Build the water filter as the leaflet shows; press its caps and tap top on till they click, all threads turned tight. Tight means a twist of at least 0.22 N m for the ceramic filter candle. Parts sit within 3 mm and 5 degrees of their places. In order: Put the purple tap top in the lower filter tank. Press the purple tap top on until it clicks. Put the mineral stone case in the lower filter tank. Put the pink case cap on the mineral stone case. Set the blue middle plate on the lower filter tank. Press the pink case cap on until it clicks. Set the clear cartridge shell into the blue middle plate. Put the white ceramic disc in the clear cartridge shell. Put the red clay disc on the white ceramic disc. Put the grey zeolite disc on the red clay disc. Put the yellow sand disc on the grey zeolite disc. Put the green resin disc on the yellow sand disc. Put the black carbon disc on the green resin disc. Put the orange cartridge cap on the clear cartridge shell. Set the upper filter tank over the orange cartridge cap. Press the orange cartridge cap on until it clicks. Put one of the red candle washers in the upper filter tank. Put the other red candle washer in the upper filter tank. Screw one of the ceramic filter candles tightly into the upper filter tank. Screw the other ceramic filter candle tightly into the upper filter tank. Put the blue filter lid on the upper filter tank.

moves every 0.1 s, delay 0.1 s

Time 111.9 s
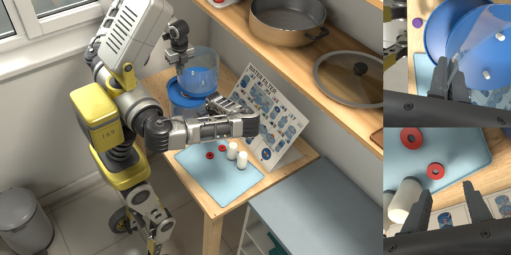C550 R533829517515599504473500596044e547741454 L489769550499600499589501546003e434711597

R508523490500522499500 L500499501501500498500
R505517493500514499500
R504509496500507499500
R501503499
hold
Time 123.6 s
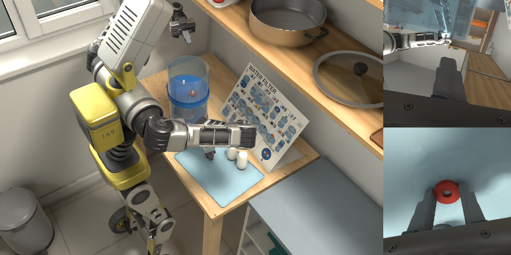C550 R522849502517598504477500597033e545753451 L499758588529517406596500529000e423743601

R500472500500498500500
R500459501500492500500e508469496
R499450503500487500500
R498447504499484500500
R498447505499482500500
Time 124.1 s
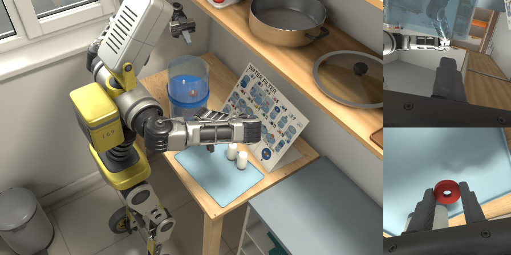C550 R522832503517598506466500594033e548741448 L499758588529517406596500529000e423743601

R497447507500480501500e501461493
R495448508500478500500e499460495
R494448510500477500500
R494448512500477500500
R492449514499476500500
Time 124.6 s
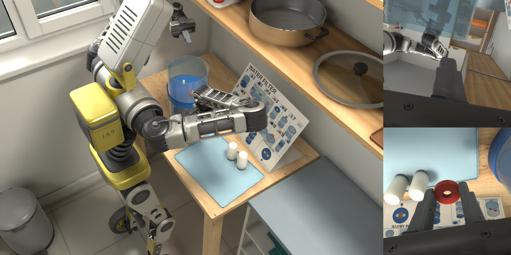C550 R520802507513598512432500573032e549720444 L499758588529517406596500529000e423743601

R491450516499475500500
R490451519500475500500
R488453522500475501500
R485456527500475501500
R483461532500475500500
